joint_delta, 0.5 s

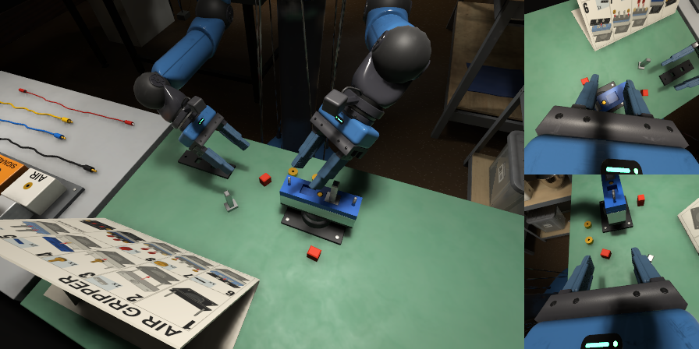R joints 13 4 89 51 -87 96, 509 -138 954, 26 74 -63, 95 -33 0, 68. L joints -9 17 92 28 -81 137, 611 27 1037, 37 -53 -76, -82 -57 0, 46. Torso joints 807. Base. Camera 913 6 1433, -59 -13 -80, -10 99 -8

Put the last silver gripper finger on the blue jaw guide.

R658500417484426334500 L366511385445650577500 B500500500
